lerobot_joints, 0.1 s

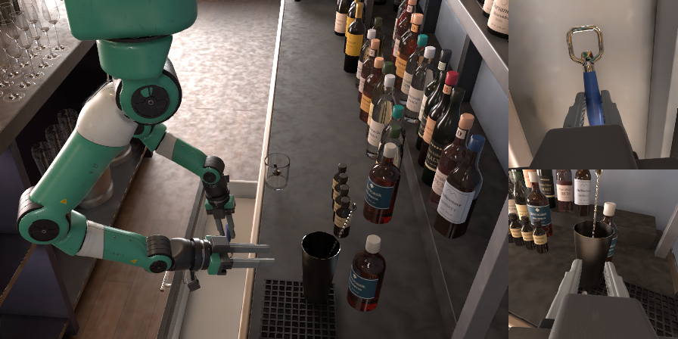R joints -5 -49 107 5 16 -4, 205 -186 1052, 96 7 -28, 7 -100 0, 30. L joints -18 -16 74 0 -50 -88, 159 148 805, 14 -4 -99, -95 27 -14, 20. Torso joints 503. Base. Camera 34 -945 1880, 15 78 -60, 98 -19 0
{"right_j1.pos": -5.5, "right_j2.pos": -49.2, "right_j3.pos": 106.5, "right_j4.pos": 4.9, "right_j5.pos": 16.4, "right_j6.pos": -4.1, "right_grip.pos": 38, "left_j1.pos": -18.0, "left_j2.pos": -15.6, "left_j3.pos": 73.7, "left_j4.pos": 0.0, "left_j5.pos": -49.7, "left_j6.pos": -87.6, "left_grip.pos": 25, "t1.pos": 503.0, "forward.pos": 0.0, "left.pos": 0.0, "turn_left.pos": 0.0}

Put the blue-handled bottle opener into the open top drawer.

{"right_j1.pos": -5.4, "right_j2.pos": -49.2, "right_j3.pos": 106.5, "right_j4.pos": 4.5, "right_j5.pos": 16.5, "right_j6.pos": -3.7, "right_grip.pos": 38, "left_j1.pos": -18.0, "left_j2.pos": -6.7, "left_j3.pos": 57.5, "left_j4.pos": -0.2, "left_j5.pos": -49.3, "left_j6.pos": -87.4, "left_grip.pos": 1, "t1.pos": 503.0, "forward.pos": 0.0, "left.pos": 0.1, "turn_left.pos": 0.0}
